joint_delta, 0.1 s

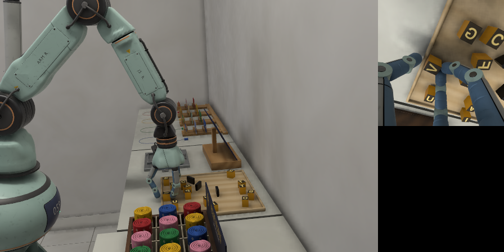R joints 3 30 117 2 23 0, 412 -21 829, 1 1 -100, 100 -8 1, 23, tips 0 -41 147, 8 4 147, -7 4 147. Torso joints 268. Base. Camera 404 -1138 1326, 6 96 -25, 99 -8 -6

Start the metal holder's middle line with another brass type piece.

R500500500500500500490t500515500i499500500m501500500 B500500500
